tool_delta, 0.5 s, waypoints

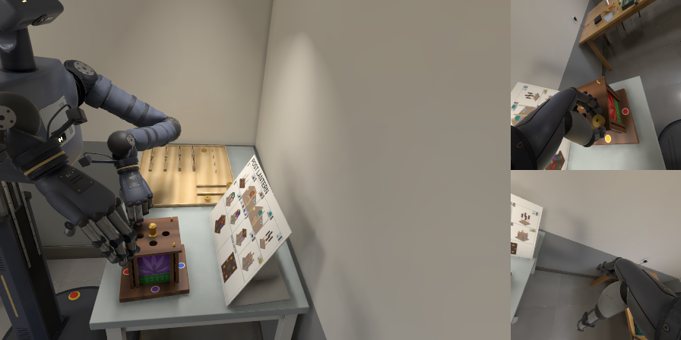R -211 400 417, 0 100 0, 96 0 -27, 96, tips 15 -12 123, 21 106 124, 4 106 125, -13 107 122, -28 104 102. L -286 646 765, 0 100 0, -57 -1 82, 21, tips 15 -28 124, 24 -64 125, 7 -64 125, -10 -40 66, -21 -39 59. Base. Camera 817, 6 50 86, 99 -11 0

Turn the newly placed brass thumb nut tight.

R500500500t500500500 L501500499501501615482t500484496i499505498m499508497r500500495l501499495 B500500500
